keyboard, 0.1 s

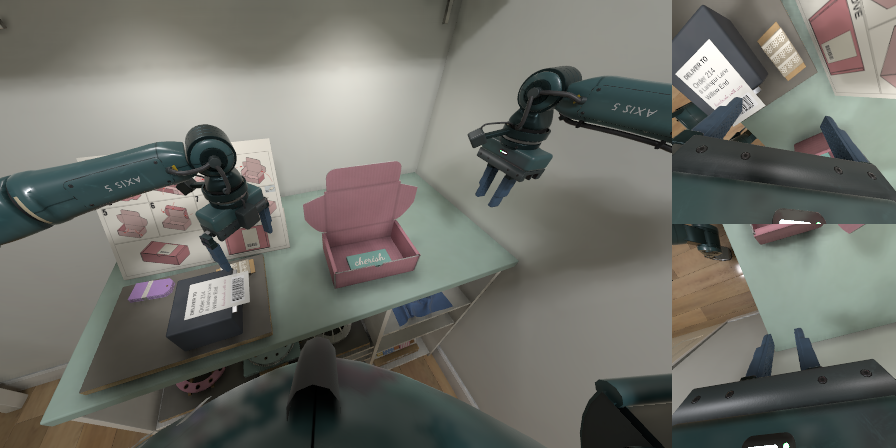R 341 295 411, 0 100 0, -26 0 97, 30. L -186 354 318, 0 100 0, 49 0 87, 110. Base. Camera 496, 0 68 73, 100 0 0

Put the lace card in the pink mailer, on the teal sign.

L> a11 w3 e7
